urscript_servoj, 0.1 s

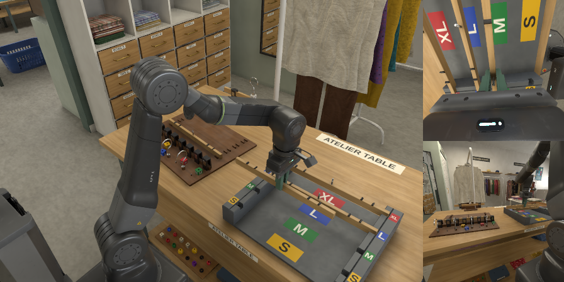R joints 20 30 82 0 69 -105, 495 -229 119, 0 0 -100, -100 9 0, 11. Torso joints 343. Base. Camera -178 -564 834, 59 54 -59, 65 -76 -5
servoj([0.3533, 0.5180, 1.4261, 0.0043, 1.1958, -1.8390])
rq_move(230)
set_torso([0.343])
set_base([0.000, 0.000, 0.0000])

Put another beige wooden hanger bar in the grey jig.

servoj([0.4538, 0.5408, 1.3932, 0.0043, 1.2091, -1.9454])
rq_move(255)
